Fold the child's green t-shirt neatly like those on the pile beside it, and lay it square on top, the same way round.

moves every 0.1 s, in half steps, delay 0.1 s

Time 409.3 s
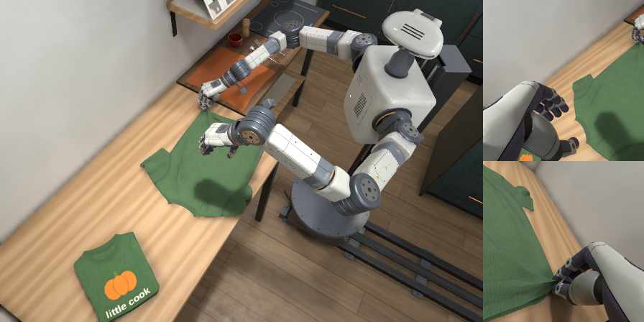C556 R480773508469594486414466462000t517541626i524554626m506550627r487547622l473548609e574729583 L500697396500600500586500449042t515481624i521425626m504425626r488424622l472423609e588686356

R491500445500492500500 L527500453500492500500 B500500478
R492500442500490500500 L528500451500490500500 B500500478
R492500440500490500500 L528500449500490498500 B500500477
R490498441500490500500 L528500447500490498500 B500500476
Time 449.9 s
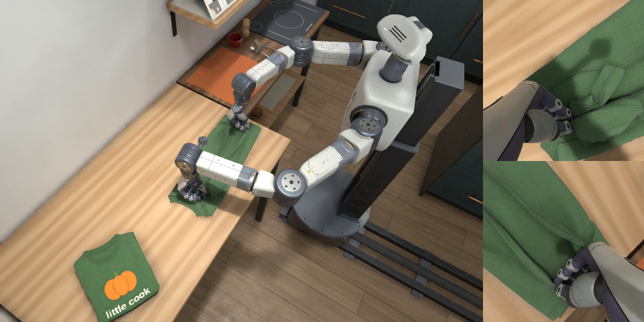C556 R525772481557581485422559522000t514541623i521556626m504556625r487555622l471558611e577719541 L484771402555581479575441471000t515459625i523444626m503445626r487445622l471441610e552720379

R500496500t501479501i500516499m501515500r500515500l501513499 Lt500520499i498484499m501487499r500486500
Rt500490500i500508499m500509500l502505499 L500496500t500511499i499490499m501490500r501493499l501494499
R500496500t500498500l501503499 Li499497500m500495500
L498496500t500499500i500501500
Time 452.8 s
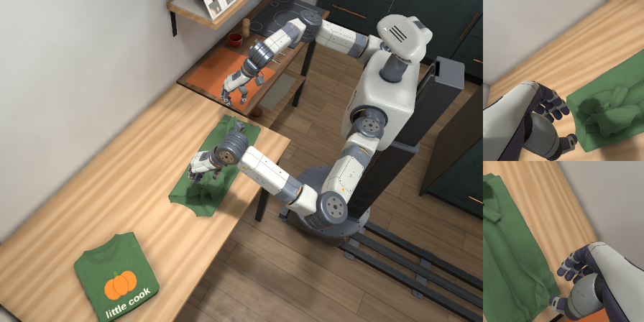C556 R511735483510600499401510488031t515524625i521570626m504570625r487570622l472573609e581696552 L492731396509600496594491466031t515476624i521430625m504430625r488430621l472428609e578713356

R480470501500492514500e509470503 L522468486504498512500
R482476501500492512500e506476501 L518474487504500512500
R486480500500494510500 L516478489504500510500
R492488499 L509486494503500506500
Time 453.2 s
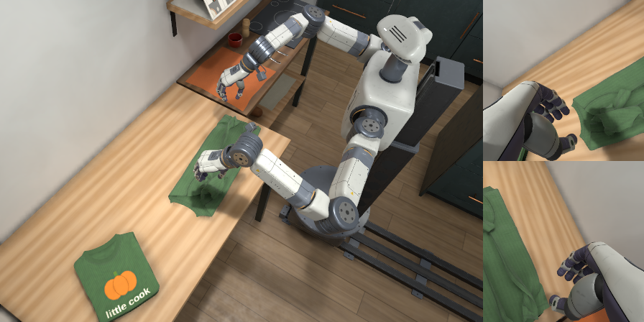C556 R507731483502600500402502483031t515524625i521570626m504570625r487570622l472573609e582692553 L495726394501600499594499467031t515476624i521430625m504430625r488430621l472428609e583713354

R496496501500498502500
hold
hold
hold
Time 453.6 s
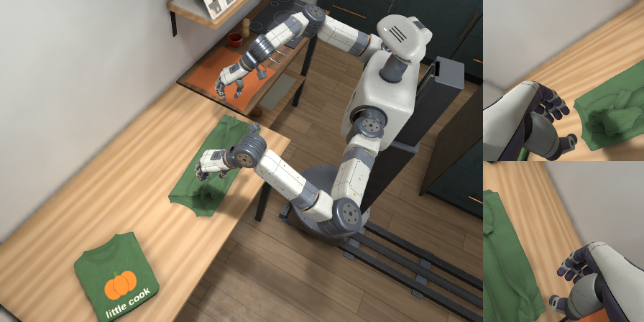C556 R506730484500600500402500481031t515524625i521570626m504570625r487570622l472573609e582692553 L496725393499600500594500467031t515476624i521430625m504430625r488430621l472428609e585713353

R502500500 L499510496502494500500t500502500i500498500m500499500r500498500l500498500
L497522492502490500500
L494532489502486500500i500499500
L492538489502482502500m500499500
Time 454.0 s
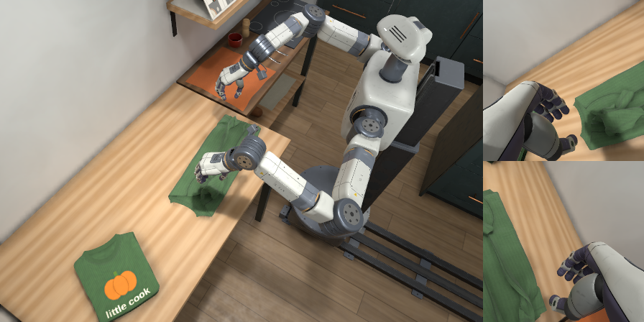C556 R506730483500600500402500481031t515524625i521570626m504570625r487570622l472573609e582692553 L495728392500600501596501472034t515477624i521428625m504429625r488428621l472426609e586713352

L492542487504480501500
L494544487504478501500
L493548485504478501500
L491552485504476501500
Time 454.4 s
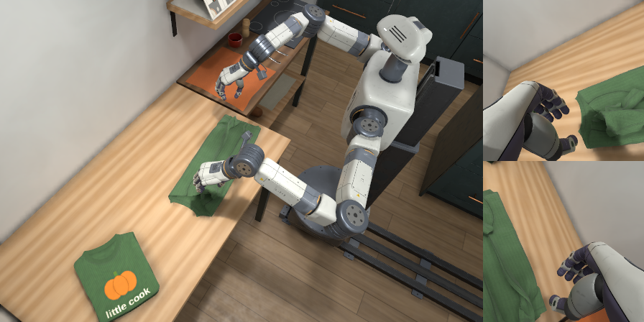C556 R506730483500600500402500481031t515524625i521570626m504570625r487570622l472573609e582692553 L493737390498600504599502487034t515478624i521429625m504428625r488428621l472426609e590713351

L491552483504476501500
L491550485504476501500
L491550485504476501500
L492548487504476501500
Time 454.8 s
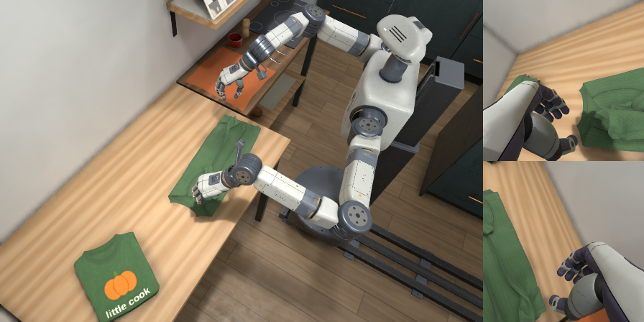C556 R506730483500600500402500481031t515524625i521570626m504570625r487570622l472573609e582692553 L492747387497600506600503503034t515478624i521429625m504428625r488428621l472426609e592713350

L494544487504478501500
L494538487504482501500
L494534489504484501500
L494526491502486502500
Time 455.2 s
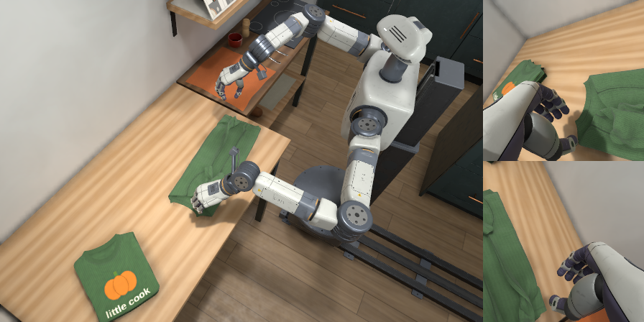C556 R506730483500600500402500481031t515524625i521570626m504570625r487570622l472573609e582691553 L490756384495599509598503517034t515478624i521429625m504428625r488428621l472426609e593713350

L497516496
hold
hold
hold
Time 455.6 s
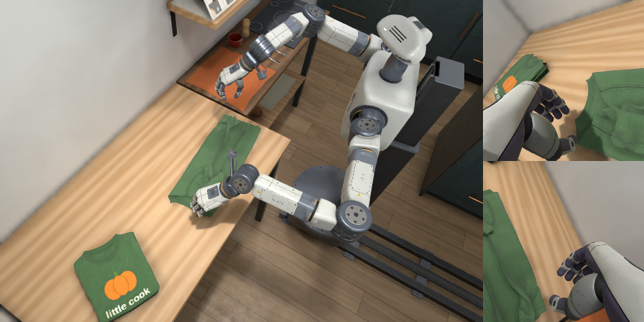C556 R506730483500600500402500481031t515524625i521570626m504570625r487570622l472573609e582691553 L490758384494599509597504522034t515478624i521429625m504428625r488428621l472426609e592713350

hold
R498500502 L498500502 B500500501
R499500504 L497500505 B500500502
R499500506500502500500 L495500507 B500500503
R501500508 L493500509500502500500 B500500504
R502500512500502500500 L492500512 B500500505
R500500514500502500500 L492500513500502500500 B500500505
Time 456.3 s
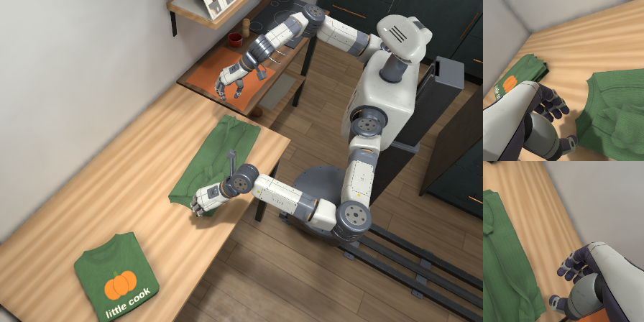C556 R506730483500600500402500481031t515524625i521570626m504570625r487570622l472573609e581691553 L489758384494599509597504522034t515478624i521429625m504428625r488428621l472426609e592713350

R500500514500504500500 L492500515500502498500 B500500506
R501500516 L491500520500504500500 B500500508
R501500518500504500500 L488500522500504500500 B500500509
R502500522500504500500 L488500522500504500500 B500500510
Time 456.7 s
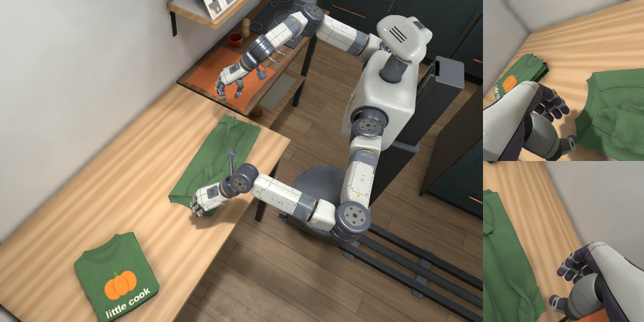C556 R506730483500600500402500482031t515524625i521570626m504570625r487570622l472573609e581691554 L489758384495599509597503522034t515478624i521429625m504428625r488428621l472426609e592714349

R500500524500504500500 L486500525500504500500 B500500510
R500500524500504500500 L484500527500506500500 B500500511
R500500526500506500500 L483500529500506500500 B500500512
R503500528500506500500 L483500531500506500500 B500500513
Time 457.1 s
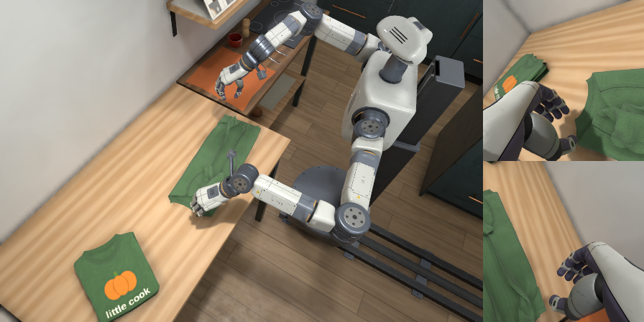C556 R506730484500600500402500481031t515524625i521570626m504570625r487570622l472573609e579691556 L489758384495599509598503522034t515478624i521429625m504428625r488428621l472426609e592715349

R503500530500506500500 L481500534500506500500 B500500514
R501500532500506500500 L480500538500506500500 B500500515
R502500534500506500500 L478500538500506500500 B500500516
R502500536500506500500 L478500540500506500500e469500511 B500500516
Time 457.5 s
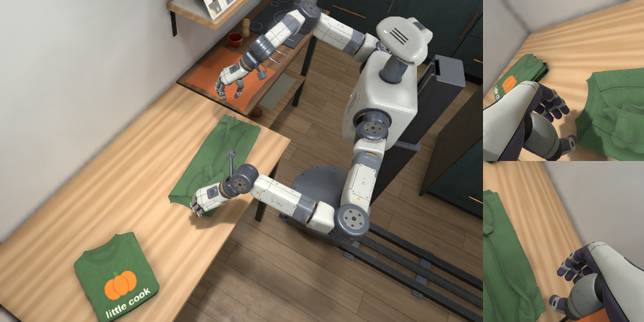C556 R506729483500600500402500482031t515524625i521570626m504570625r487570622l472573609e577691557 L489758384495599509598503522034t515478624i521429625m504428625r488428621l472426609e591717348

R502500538500506500500 L479500542500506500500e469498511 B500500517
R503500540500508498500 L477498542500508500500e468500515 B500500517
R503500540500508498500 L475500545500508500500e466502516 B500500518
R501500540500508500500 L473500547500508500500 B500500519
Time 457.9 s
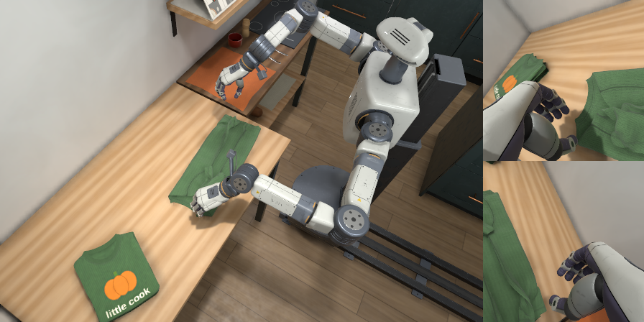C556 R506730484500600500402500482031t515524625i521570626m504570625r487570622l472573609e575691559 L489758384495599509597503522034t515478624i521429625m504428625r488428621l472426609e591716348

R501500542500508500500 L473500547500508500500 B500500520
R503500544500508500500 L474500549500508500500 B500500520
R504500546500508500500 L474502551500508500500 B500500521
R504500546500510500500 L472502553500508500500 B500500522
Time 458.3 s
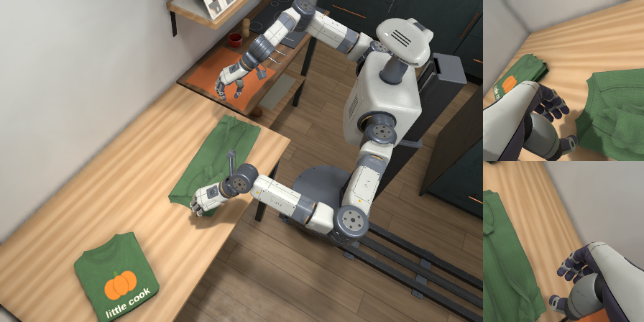C556 R506730484500600500402500481031t515524625i521570626m504570625r487570622l472573609e572690561 L489758384495599509598503522034t515478624i521429625m504428625r488428621l472426609e591717348

R502500548500510500500 L470500554500510500500 B500500522
R502500550500510500500 L471500556500510502500 B500500522
R502500550500510500500 L471498556500510502500 B500500523
R504500550500508500500 L469500558500510500500 B500500524
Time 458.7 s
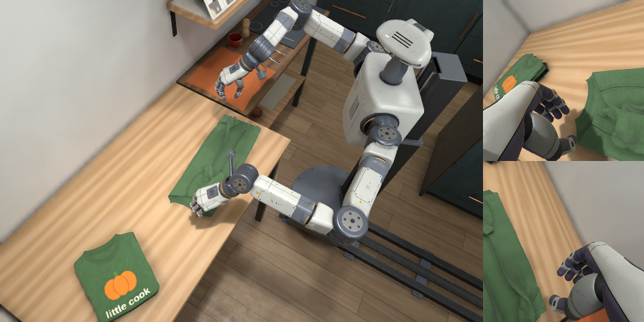C556 R506730484500600499402500482031t515524625i521570626m504570625r487570622l472573609e568690562 L489759384494599509597503522034t515478624i521429625m504428625r488428621l472426609e591718349

R503500552502508500500 L469500558500510500500 B500500524
R503500552502510500500 L469500558500510500500 B500500524
R503500552500510500500 L467500558500510500500e460494527 B500500524
R503500554500510500500 L467500560500510500500e458498529 B500500524
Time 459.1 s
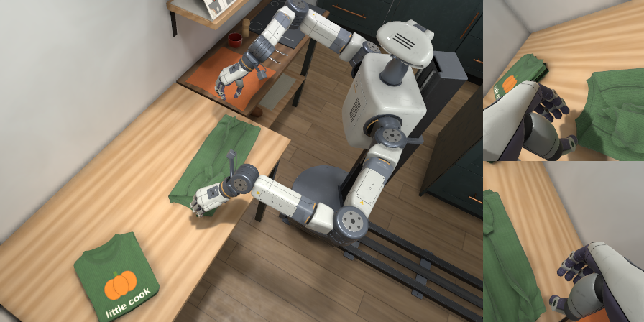C556 R506730483500600500402500481031t515524625i521570626m504570625r487570622l472573609e566690563 L490758383495599509598503522034t515478624i521429625m504428625r488428621l472426609e592719349

R503500556500510500500 L468500562500510500500e460500529 B500500525
R503498556500512500500 L468500562500510500500 B500500525
R505500554500512500500 L466500561500510500500 B500500525
R503500554500510500500 L467500560500510500500 B500500525
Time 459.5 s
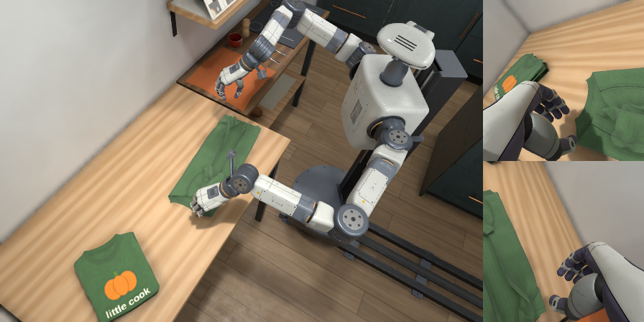C556 R506729484500600500402500482031t515524625i521570626m504570625r487570622l472573609e562691565 L489758383495599509597503522034t515478624i521429625m504428625r488428621l472426609e592719351

R503500556500510500500 L468500562500510500500 B500500526
R503500556500510498500 L466500564500510500500 B500500526
R503500556500510498500 L466500562500510500500 B500500526
R503500556500510500500 L466500562500512500500 B500500526
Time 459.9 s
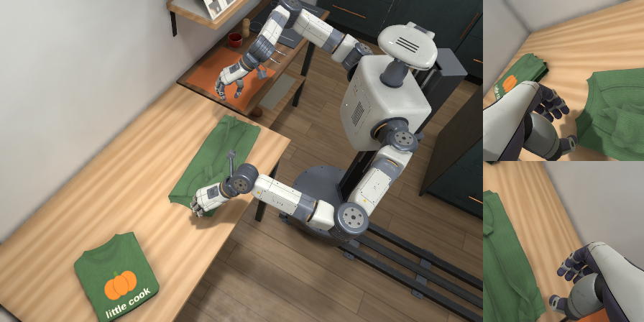C556 R506729483500600500402500481031t515524625i521570626m504570625r487570622l472573609e560692566 L490758383495599509597503522034t515478624i521429625m504428625r488428621l472426609e593719352

R503500556500512500500 L468500562500512502500e463496533 B500500525
R505500554500512500500 L466500562500510502500e461492535 B500500525
R505500554500510500500 L468500562500510500500 B500500525
R503500554502510500500 L466498562500510500500 B500500525
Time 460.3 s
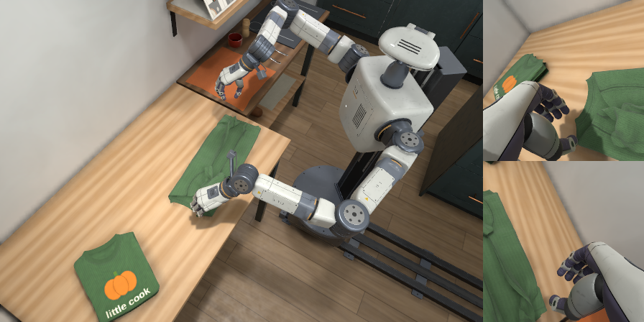C556 R506730483500600499402500482031t515524625i521570626m504570625r487570622l472573609e557693567 L489759383494599509597503522034t515478624i521429625m504428625r488428621l472426609e594719355

R503500556502510500500 L467500560500510500500 B500500525
R503500554500510500500 L467500560500510500500 B500500525
R503500554500510500500 L469500560500510500500 B500500525
R503500552500510500500 L467500560500510500500 B500500524
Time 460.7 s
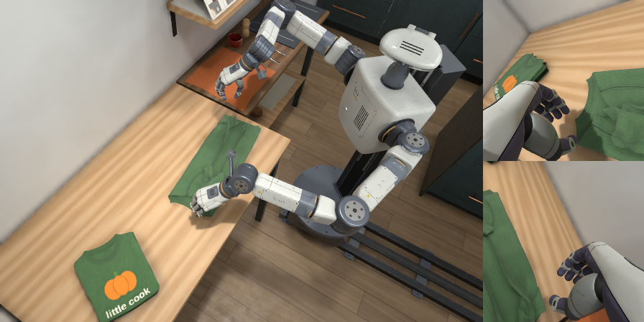C556 R506730483500600500402500481031t515524625i521570626m504570625r487570622l472573609e554695568 L490758383495599509597503522034t515478624i521429625m504428625r488428621l472426609e595719359

R502500550500510500500 L469500558500510500500 B500500524
R502500550500510500500e522502535 L469500558500510500500 B500500523
R502500550500510500500e524498536 L471500556500510502500 B500500523
R504500550500510500500e522506537 L471500556500510502500 B500500523
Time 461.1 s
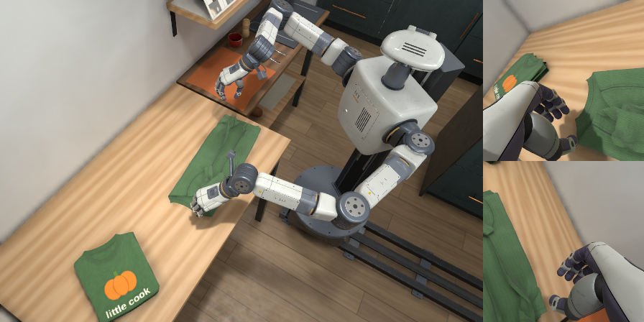C556 R506729483500600500402500482031t515524625i521570626m504570625r487570622l472573609e552695568 L489758384495599509598503522034t515478624i521429625m504428625r488428621l472426609e596719362

R504500550500508500500e522510537 L470500554500508500500 B500500523
R502500546500508500500 L470500552500508500500 B500500521
R502500546500508500500 L472500551500508500500 B500500521
R503500544500508500500 L474500551500510500500 B500500521
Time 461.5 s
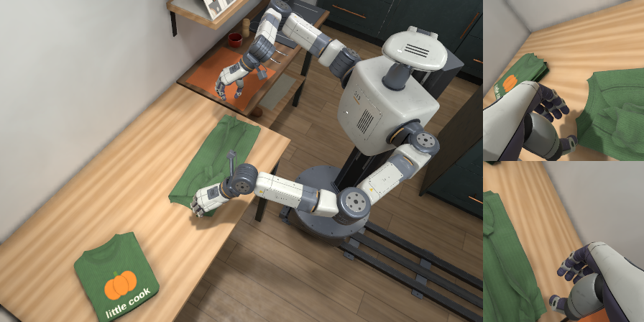C556 R506730483500600499402500481031t515524625i521570626m504570625r487570622l472573609e551697568 L490758383495599509597503523034t515478624i521429625m504428625r488428621l472426609e597719365

R503500544502508500500 L474500549500508500500 B500500520
R501500542502508500500 L473500547500508500500e476490537 B500500519
R501500540500508500500 L475500545500508500500 B500500518
R503500540500508500500 L477500542500508500500 B500500518
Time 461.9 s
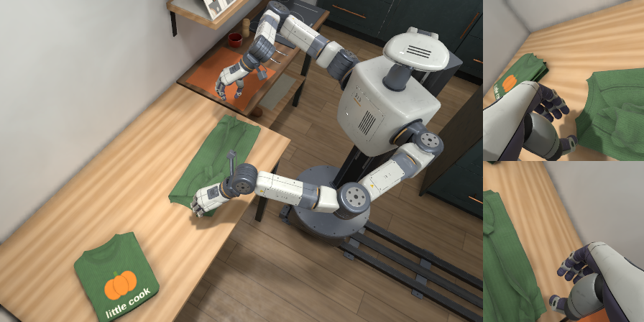C556 R506730483500600500402500481031t515524625i521570626m504570625r487570622l472573609e549700568 L490758383495599510597503522034t515478624i521429625m504428625r488428621l472426609e598718370

R502500538500508500500 L477500542500506500500 B500500517
R502500536500508500500 L478500540500506500500 B500500517
R502500534500506498500 L478498538500506500500 B500500516
R501500532500506498500 L480498536500506500500 B500500515
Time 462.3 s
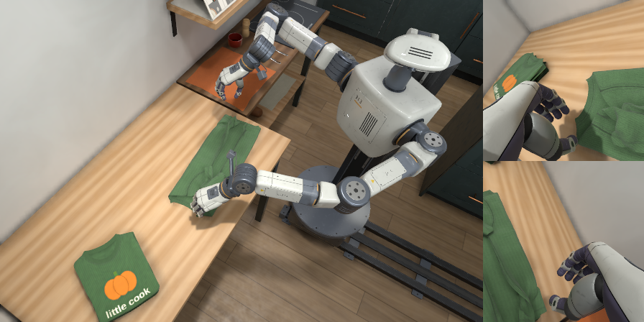C556 R506729483500600500402500481031t515524625i521570626m504570625r487570622l472573609e548701568 L490758383495599510597503522034t515478624i521429625m504428625r488428621l472426609e598718374

R501500530500506500500 L482500536500506500500 B500500514
R501500528500506500500 L483500531500506502500 B500500513
R502500526500504500500 L483500531500506502500 B500500513
R502500526500504500500 L484500527500504500500 B500500512
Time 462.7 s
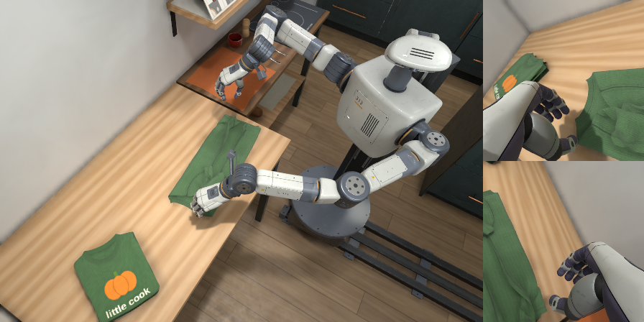C556 R506730483500600500402500481031t515524625i521570626m504570625r487570622l472573609e547704567 L490758383494599510597503522034t515478624i521429625m504428625r488428621l472426609e599718379

R502500524500504500500 L486500525500504500500 B500500510
R500500522500504500500 L486500525500504500500 B500500509
R501500518500504500500 L488500522500504500500 B500500509
R501500516500504500500 L489500518 B500500508
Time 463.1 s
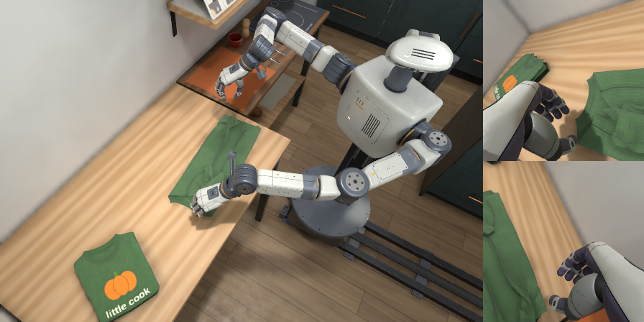C556 R506730483500600499402500481031t515524625i521570626m504570625r487570622l472573609e547705567 L490758383494599510597503522034t515478624i521429625m504428625r488428621l472426609e598717382

R500500514 L490500516498502500500 B500500507
R500500512500502500500 L492500515498502500500 B500500506
R500500512 L494500513500504500500 B500500505
R500500510500502500500 L493500509 B500500504
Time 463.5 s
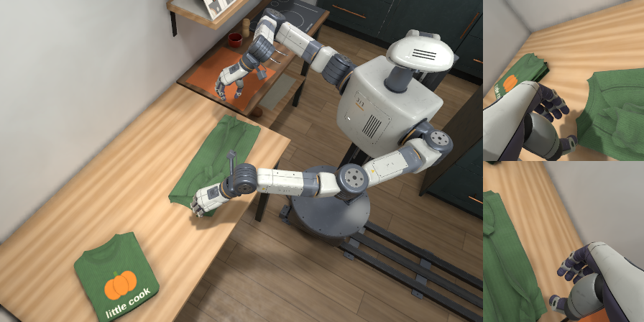C556 R506730483500600499402500481031t515524625i521570626m504570625r487570622l472573609e546706567 L490758383494599509597503523034t515478624i521429625m504428625r488428621l472426609e598717385

R501500506 L495500507 B500500503
R501500504 L497500507 B500500502
hold
R500500502
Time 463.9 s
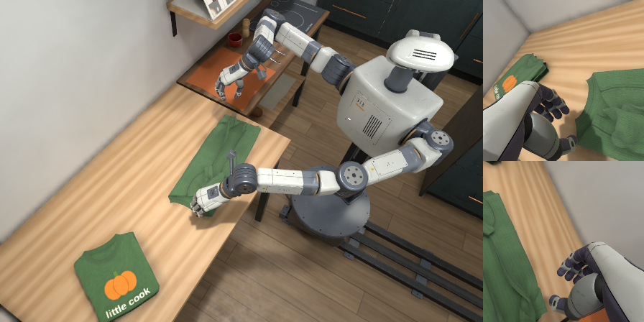C556 R506730483500600499402500481031t515524625i521570626m504570625r487570622l472573609e546706567 L490758383494599510597503522034t515478624i521429625m504428625r488428621l472426609e598717386

hold
hold
L500500500
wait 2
R489502486500498500500t500498500i500502500m500501500r500502500l500501500
R477506471498496500500
R469510459498494500500m500501500
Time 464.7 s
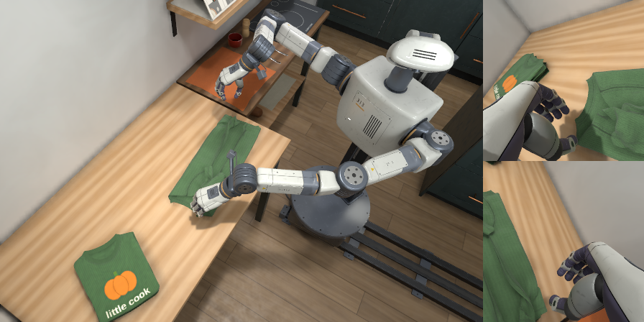C556 R505730482500600499402500480032t515523625i521571626m504571625r487571622l472573609e545706565 L490758384494599510597503522034t515478624i521429625m504428625r488428621l472426609e598717386

R466510455498492500500
R461510450498490500500
R458512444498490500500
R455514439498490500500
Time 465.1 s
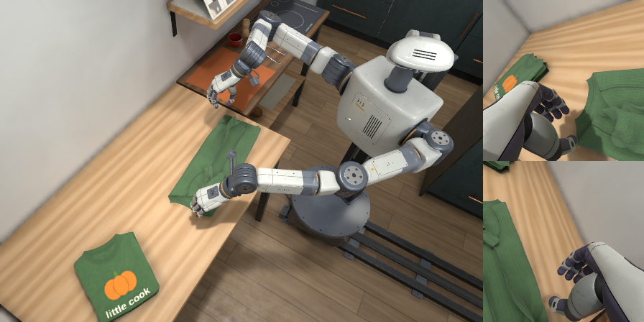C556 R498731473500600498403500475034t515522625i521572626m504571625r487572622l472574609e541705559 L490758383494599510597503522034t515478624i521429625m504428625r488428621l472426609e598717386

R453514435496490501500
R450516431496490501500e472490444
R450518429496490501500e474490443
R451518427496488503500
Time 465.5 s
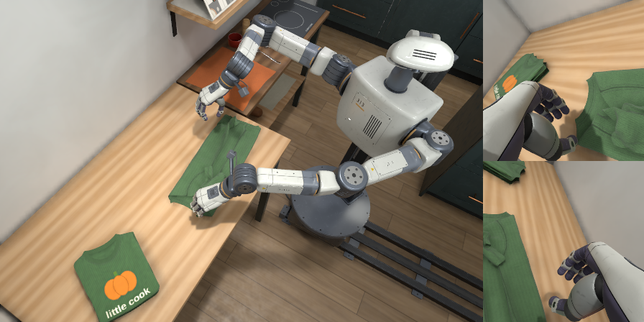C556 R488735460501600497405500468034t515522625i521572626m504571625r487572622l472574609e535703549 L490758383494599509597503522034t515478624i521429625m504428625r488428621l472426609e598717386

R451520425496488503500
R451524423496488501500
R452526421496488501500
R456530420496488501500
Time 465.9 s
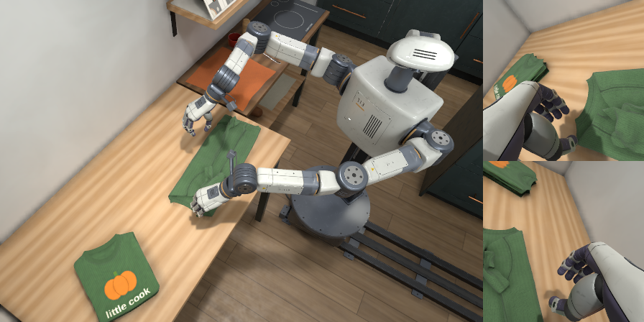C556 R478739445501600494408499460034t515522625i521572626m504571625r487572622l472574609e529703535 L490758383494599510597503522034t515478624i521429625m504428625r488428621l472426609e598717386

R461532421496488503500
R463532423496488503500
R465534423496488501500
R467534426496488501500
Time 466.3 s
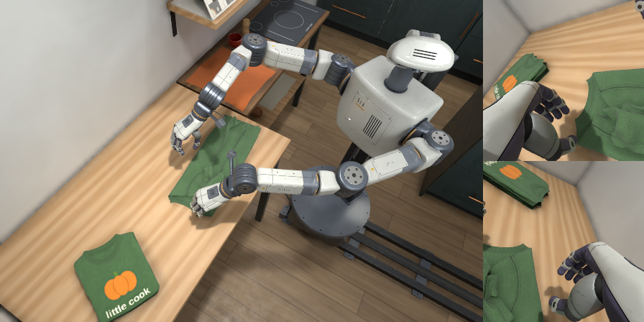C556 R469745428501600493412497452034t515522625i521572626m504571625r487572622l472574609e526705519 L490758383494599509597503522034t515478624i521429625m504428625r488428621l472426609e598717386

R470534430496490501500
R473532436496490503500
R476532439496490503500
R478528443496492501500
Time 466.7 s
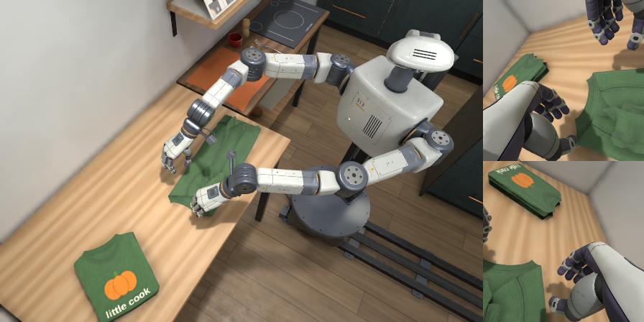C556 R462753412502600490417496444034t515522625i521572626m504571625r487572622l472574609e526711499 L490758383495599510597503522034t515478624i521429625m504428625r488428621l472426609e598717386

R481526448498494500500
R482522454498494500500
R486522462498494502500
R490512477
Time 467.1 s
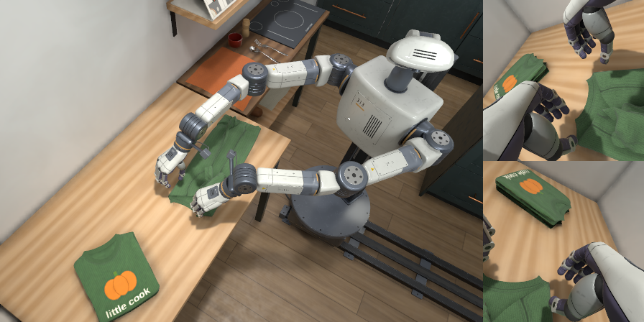C556 R459758403503599489419496441034t515522625i521572626m504571625r487572622l472574609e528714488 L490758383495599510597503522034t515478624i521429625m504428625r488428621l472426609e598717386

R497504492
R498500500500500500500
hold
hold
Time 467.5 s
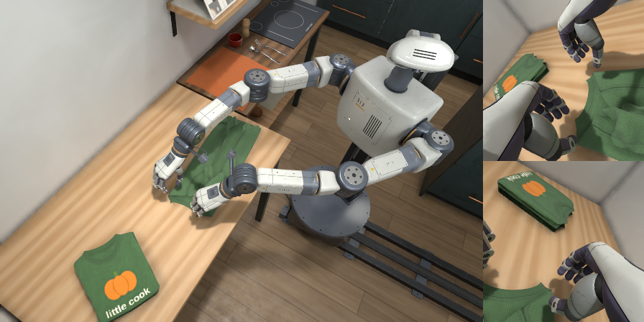C556 R457760400502599489421495440034t515522625i521572626m504571625r487572622l472574609e530715483 L490758384494599510597503522034t515478624i521429625m504428625r488428621l472426609e598717386

hold
R500508500 L500510500500496500500
R500516500 L500518500500492500500
R500526500 L498528498500488500500e502508500
